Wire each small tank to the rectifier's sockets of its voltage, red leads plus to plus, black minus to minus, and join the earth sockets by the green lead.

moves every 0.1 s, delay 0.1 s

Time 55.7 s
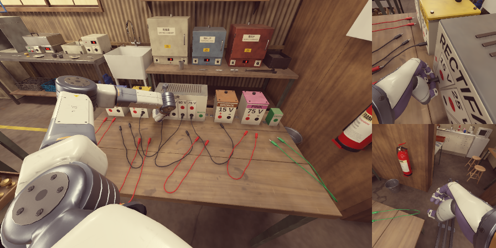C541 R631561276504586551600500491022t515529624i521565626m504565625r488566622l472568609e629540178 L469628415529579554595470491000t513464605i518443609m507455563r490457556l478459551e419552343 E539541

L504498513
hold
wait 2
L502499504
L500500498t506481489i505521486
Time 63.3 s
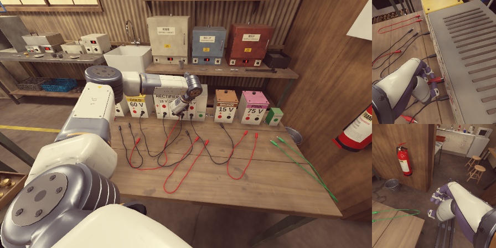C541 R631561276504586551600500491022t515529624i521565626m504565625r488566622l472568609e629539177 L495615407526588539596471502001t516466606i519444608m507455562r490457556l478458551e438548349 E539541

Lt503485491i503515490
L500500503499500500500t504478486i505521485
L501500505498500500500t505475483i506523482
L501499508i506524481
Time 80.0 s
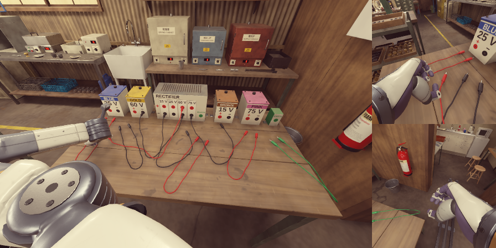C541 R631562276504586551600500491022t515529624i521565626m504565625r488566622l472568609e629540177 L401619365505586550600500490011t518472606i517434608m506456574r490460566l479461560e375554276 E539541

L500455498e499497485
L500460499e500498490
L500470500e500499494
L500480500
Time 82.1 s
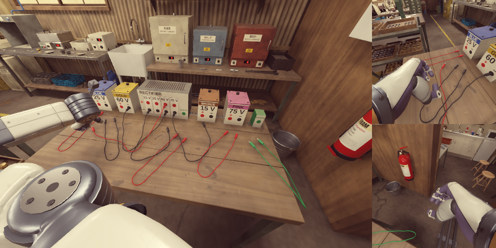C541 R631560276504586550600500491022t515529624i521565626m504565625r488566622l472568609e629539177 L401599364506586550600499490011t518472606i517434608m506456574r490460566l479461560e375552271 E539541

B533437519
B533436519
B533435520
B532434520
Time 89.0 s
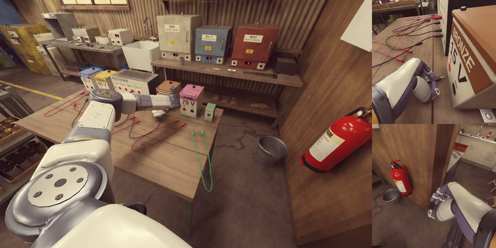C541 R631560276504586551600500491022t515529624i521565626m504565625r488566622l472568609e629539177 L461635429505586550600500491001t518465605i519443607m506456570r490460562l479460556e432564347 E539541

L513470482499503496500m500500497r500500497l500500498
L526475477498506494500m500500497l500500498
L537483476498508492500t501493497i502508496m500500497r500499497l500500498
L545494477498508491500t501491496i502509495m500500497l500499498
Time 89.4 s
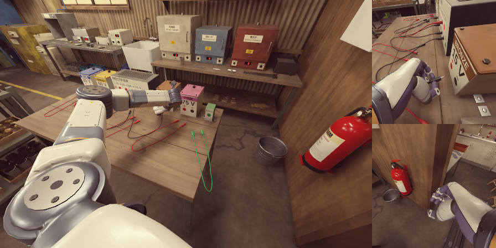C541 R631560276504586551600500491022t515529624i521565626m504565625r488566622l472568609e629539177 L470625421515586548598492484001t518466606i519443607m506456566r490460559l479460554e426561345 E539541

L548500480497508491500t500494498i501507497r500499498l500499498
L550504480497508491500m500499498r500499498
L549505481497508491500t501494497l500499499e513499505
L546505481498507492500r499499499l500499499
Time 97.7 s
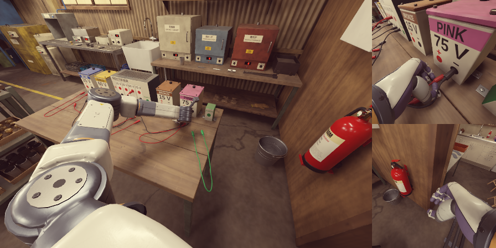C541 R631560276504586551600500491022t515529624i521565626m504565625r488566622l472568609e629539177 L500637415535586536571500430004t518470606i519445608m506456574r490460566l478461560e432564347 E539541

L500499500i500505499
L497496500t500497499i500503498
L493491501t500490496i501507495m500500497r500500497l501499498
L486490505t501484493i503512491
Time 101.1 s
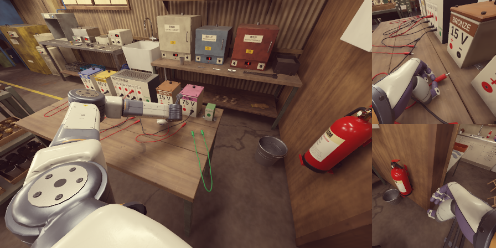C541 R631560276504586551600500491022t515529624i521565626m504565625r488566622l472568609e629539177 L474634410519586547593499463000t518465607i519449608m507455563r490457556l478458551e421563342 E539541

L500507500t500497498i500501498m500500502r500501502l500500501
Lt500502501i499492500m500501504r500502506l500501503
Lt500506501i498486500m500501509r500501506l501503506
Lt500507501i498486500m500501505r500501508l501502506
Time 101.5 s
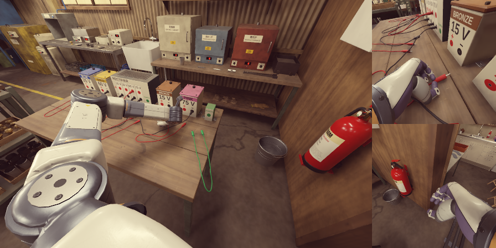C541 R631560276504586551600500491022t515529624i521565626m504565625r488566622l472568609e629539177 L474636410519586547593499463001t518466607i519445607m507456566r490459559l478459553e422563343 E539541

L500500500i499492500r500501505
Lt500501499m499500504l500500503
L500495499r500500501
L500489498r500500501
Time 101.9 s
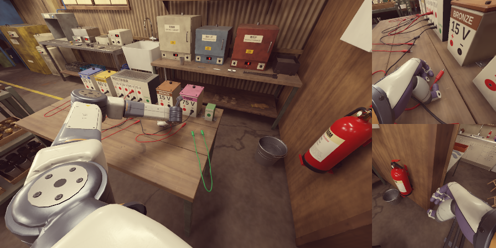C541 R631560276504586551600500491022t515529624i521565626m504565625r488566622l472568609e629539177 L474636410519586547593499463011t518472607i517434608m506457572r490460565l478461559e422563343 E539541

L498482494m500500501
L496480490
L495483487
L495489489
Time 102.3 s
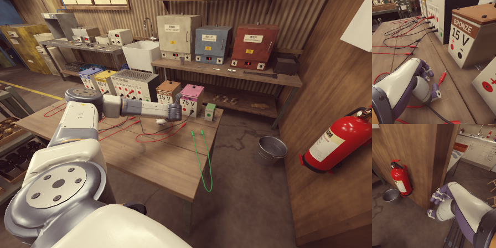C541 R631560276504586551600500491022t515529624i521565626m504565625r488566622l472568609e629539177 L473630407519586547593499463011t518471606i517434608m506457574r490460566l478461560e418561341 E539541

L497495493
hold
hold
hold
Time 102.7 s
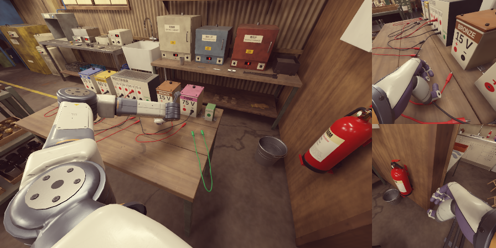C541 R631560276504586551600500491022t515529624i521565626m504565625r488566622l472568609e629539177 L472628404519586547593499463011t518471606i517434608m506457574r490460566l478461560e416560340 E539541

hold
hold
hold
hold
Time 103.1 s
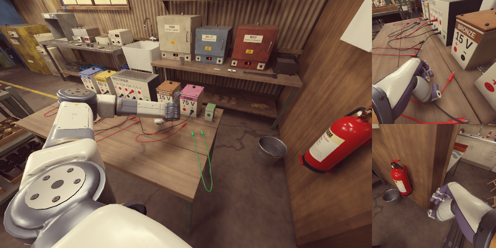C541 R631560276504586551600500491022t515529624i521565626m504565625r488566622l472568609e629539177 L472628404519586547593499463011t518471606i517434608m506457574r490460566l478461560e416560340 E539541

hold
hold
hold
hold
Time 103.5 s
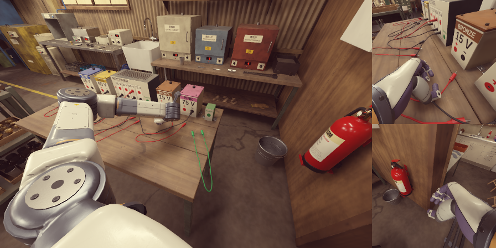C541 R631560276504586551600500491022t515529624i521565626m504565625r488566622l472568609e629539177 L472628404519586547593499463011t518471606i517434608m506457574r490460566l478461560e416560340 E539541

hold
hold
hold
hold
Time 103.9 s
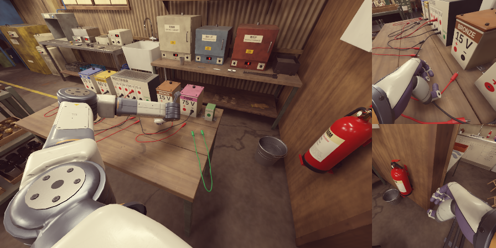C541 R631560276504586551600500491022t515529624i521565626m504565625r488566622l472568609e629539177 L472628404519586547593499463011t518471606i517434608m506457574r490460566l478461560e416560340 E539541

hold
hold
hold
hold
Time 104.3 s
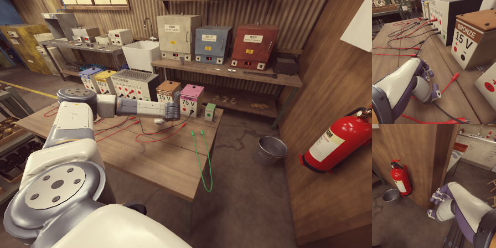C541 R631560276504586551600500491022t515529624i521565626m504565625r488566622l472568609e629539177 L472628404519586547593499463011t518471606i517434608m506457574r490460566l478461560e416560340 E539541

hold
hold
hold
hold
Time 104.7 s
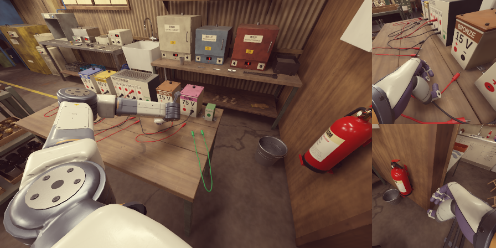C541 R631560276504586551600500491022t515529624i521565626m504565625r488566622l472568609e629539177 L472628404519586547593499463011t518471606i517434608m506457574r490460566l478461560e416560340 E539541

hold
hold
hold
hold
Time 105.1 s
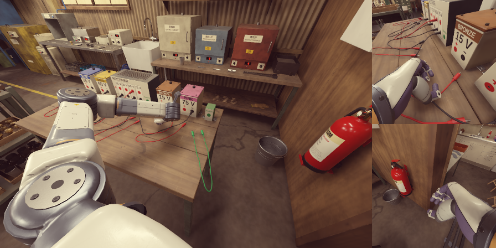C541 R631560276504586551600500491022t515529624i521565626m504565625r488566622l472568609e629539177 L472628404519586547593499463011t518471606i517434608m506457574r490460566l478461560e416560340 E539541

L499493497
L497483494
L496467492
L497455492
L498449494
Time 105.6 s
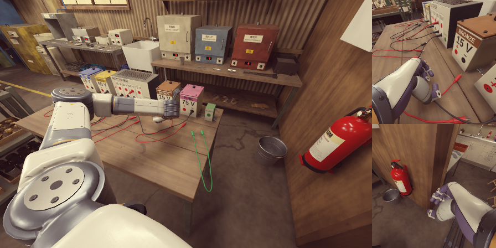C541 R631560276504586551600500491022t515529624i521565626m504565625r488566622l472568609e629539177 L471619402520586547593499463011t518471606i517434608m506457574r490460566l478461560e412558337 E539541

L499449497
L500459500
L500471500
L500486500
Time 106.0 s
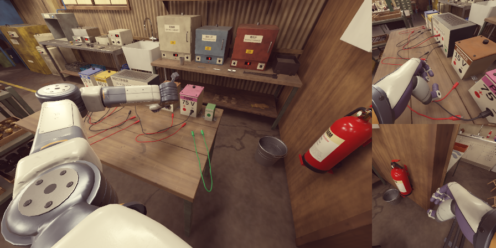C541 R631560276504586551600500491022t515529624i521565626m504565625r488566622l472568609e629539177 L471601401520586547593499463011t518471606i517434608m506457574r490460566l478461560e410555336 E539541

hold
hold
hold
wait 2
B499504500
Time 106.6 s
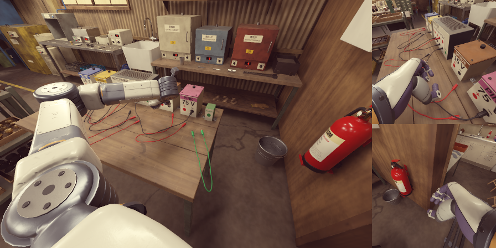C541 R631560276504586551600500491022t515529624i521565626m504565625r488566622l472568609e629539177 L471599401519586547593499463011t518471606i517434608m506457574r490460566l478461560e410555336 E539541

B497511499
B494519498
B492526498
B490534498
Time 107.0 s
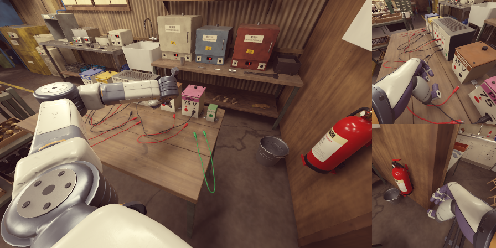C541 R631560276504586551600501491022t515529624i521565626m504565625r488566622l472568609e629539177 L471598401519586547593500463011t518471606i517434608m506457574r490460566l478461560e409555336 E539541

B488540497
B486546496
B484552496
B482556495
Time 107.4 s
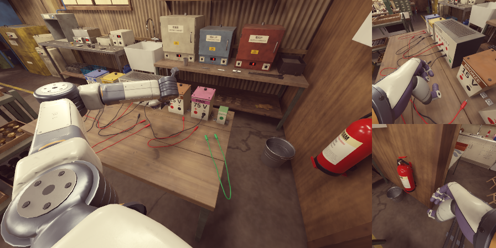C541 R631561276504586551600501491022t515529624i521565626m504565625r488566622l472568609e628539177 L471598401519586547593500463011t518471606i517434608m506457574r490460566l478461560e409555336 E539541

B481560495
B480564495
B479566495
B477568494
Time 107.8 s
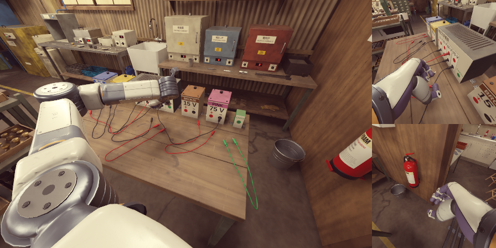C541 R631560276504586551600500491022t515529624i521565626m504565625r488566622l472568609e629539177 L471599401519586547593499463011t518471606i517434608m506457574r490460566l478461560e410555336 E539541

B477569494
B477569494
B477568495
B477566495
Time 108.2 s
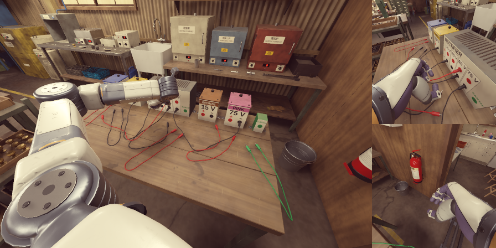C541 R631560276504586551600500491022t515529624i521565626m504565625r488566622l472568609e629539177 L471599401519586547593499463011t518471606i517434608m506457574r490460566l478461560e410555336 E539541

B478563495
B478561495
B480556495
B482551496
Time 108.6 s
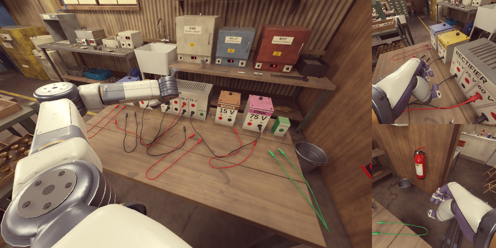C541 R631560276504586551600500491022t515529624i521565626m504565625r488566622l472568609e629539177 L471599401520586547593499463011t518471606i517434608m506457574r490460566l478461560e410555336 E539541

B483544496
B485539497
B488532497
B491525498
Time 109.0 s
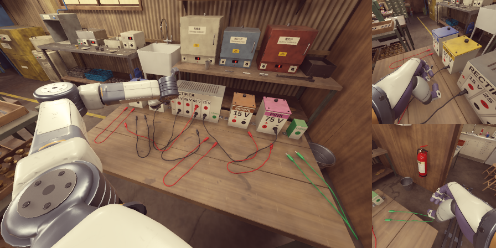C541 R631560276505586551600500491022t515529624i521565626m504565625r488566622l472568609e630539177 L471599401520586547593499463011t518471606i517434608m506457574r490460566l478461560e410555336 E539541

B494518499
B495511499
hold
hold
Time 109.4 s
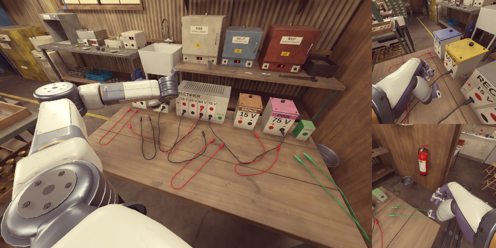C541 R631560276505586550600500491022t515529624i521565626m504565625r488566622l472568609e630539177 L471599401520586547593499463011t518471606i517434608m506457574r490460566l478461560e410555336 E539541

hold
hold
hold
hold
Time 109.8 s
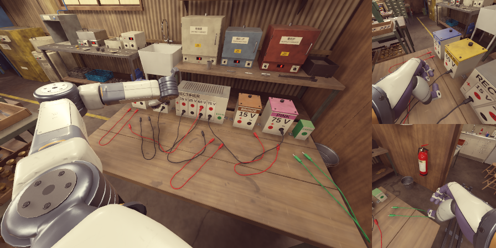C541 R631560276504586551600500491022t515529624i521565626m504565625r488566622l472568609e629539177 L471599401519586547593499463011t518471606i517434608m506457574r490460566l478461560e410555336 E539541

hold
hold
hold
hold
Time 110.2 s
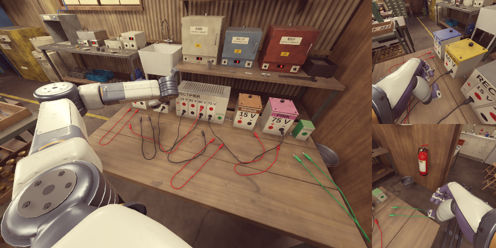C541 R631560276504586551600500491022t515529624i521565626m504565625r488566622l472568609e629539177 L471599401519586547593499463011t518471606i517434608m506457574r490460566l478461560e410555336 E539541

hold
L497504501500497500500
L493508502500494500500
L487515505500489500500
L482521506500484500500
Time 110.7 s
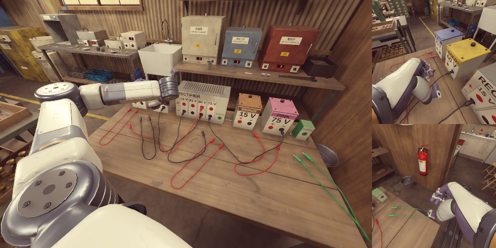C541 R631560276504586551600500491022t515529624i521565626m504565625r488566622l472568609e629539177 L469601401517586548595499468011t518471606i517434608m506457574r490460566l478461560e411555337 E539541

L479525507500481500500
L477527508500480500500
L475528509500479500500
L473531510500479501500
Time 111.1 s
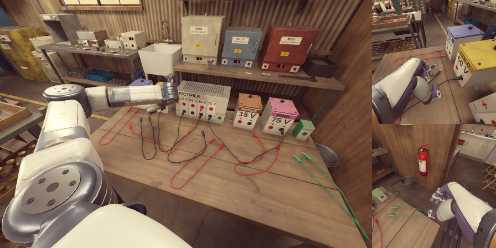C541 R631560276504586551600500491022t515529624i521565626m504565625r488566622l472568609e629539177 L460611405504586551600499493011t518471606i517434608m506457574r490460566l478461560e414558339 E539541

L472533510500479501500
L474533510500480500500
L479528508500481500500
L485523506500482500500
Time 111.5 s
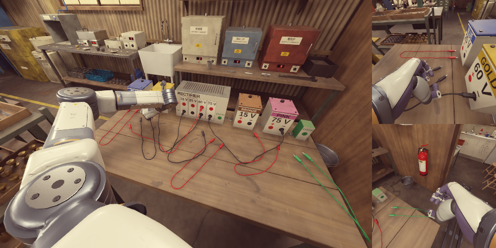C541 R631560276504586551600500491022t515529624i521565626m504565625r488566622l472568609e629539177 L449623408490586550598500521011t518471606i517434608m506457574r490460566l478461560e419562341 E539541

L492517503500486500500
L497512501500490500500
L499506500
L500502500500498500500
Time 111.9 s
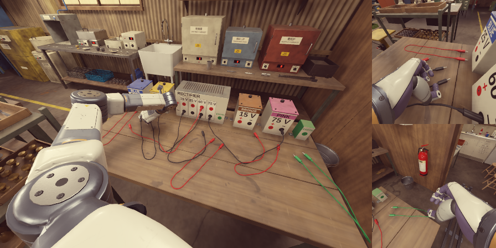C541 R631560276504586551600500491022t515529624i521565626m504565625r488566622l472568609e629539177 L446630409481586547592500538011t518471606i517434608m506457574r490460566l478461560e423564343 E539541

hold
hold
hold
L498502505
L496505510499500500500
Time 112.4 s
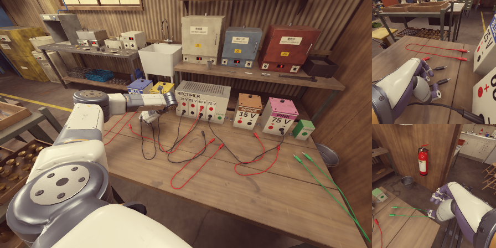C541 R631560276504586551600500491022t515529624i521565626m504565625r488566622l472568609e629539177 L445630410480586547592500539011t518471606i517434608m506457574r490460566l478461560e424564344 E539541

L495510513
L496513511
L498514507
L499512503t500495500i501505500
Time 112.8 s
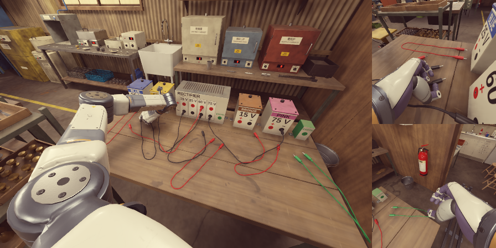C541 R631560276504586551600500491022t515529624i521565626m504565625r488566622l472568609e629539177 L444635414480587546592500539011t518471606i517434608m506457574r490460566l478461560e427566345 E539541

L499508501
L500504500i501505500
Li500505500
Li500505500
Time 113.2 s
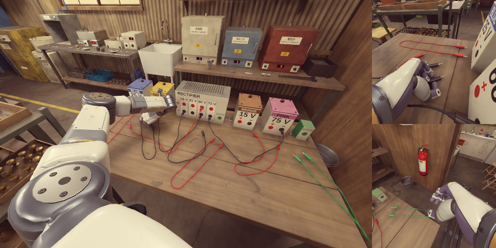C541 R631560276504586551600500491022t515529624i521565626m504565625r488566622l472568609e629539177 L444637415480586546592500539003t518467606i518440608m506457574r490460566l478461560e428567345 E539541

Lt499499500i500505500
Lt500499499i501503499
Lt501492496i502509495m500500498r500500497l501500498
L500500500t502486492i503514491m500500497
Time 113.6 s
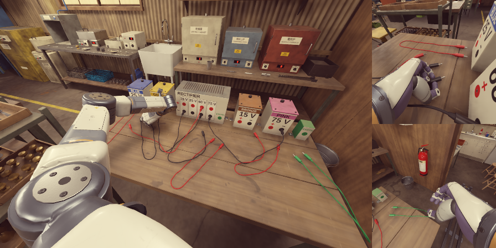C541 R631560276504586551600500491022t515529624i521565626m504565625r488566622l472568609e629539177 L444637414480587546592500539001t518466606i519443608m506457573r490460566l478461559e428567345 E539541

L500493499t501489495i502511494m500500497r500500497l501499497
L501484496t500494497i501506497m500500497r500500497l501499497
L504470493500502499500m500500497r500500497
L509461490500503498500t501493497m500500497r500500497l500500498
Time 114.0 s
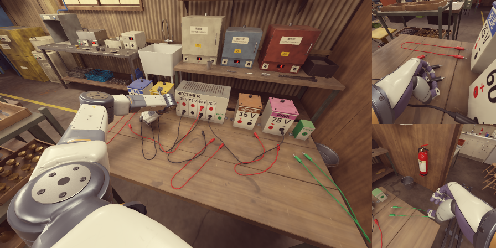C541 R631560276504586551600500491022t515529624i521565626m504565625r488566622l472568609e629539177 L445631413481587546592500538001t517466606i519443608m506457569r490460562l479460555e425565344 E539541

L518456489500506497500m500500497r500500497l500500498
L528459488500508497500t501492496i501508496m500500497l500500498e493483498
L538468489500512495500t501490495i501510495m500500497r500499497l500499498
L545478491500515493500t501489494i502511494m500500497l500499498
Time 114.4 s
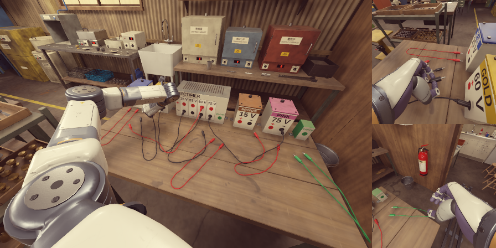C541 R631560276504586551600500491022t515529624i521565626m504565625r488566622l472568609e629539177 L455615409491587548596495528000t518465606i518444608m506457565r490460558l479460553e422558343 E539541

L551486493500516492500t501490495i502510494m500499498
L553491494500516493500t501494497i502506496m500499498r500499499l500499499
L555493494500516493500m500499499r500499499l500499499
L555494494500516493500i501507497m500499499r500499499
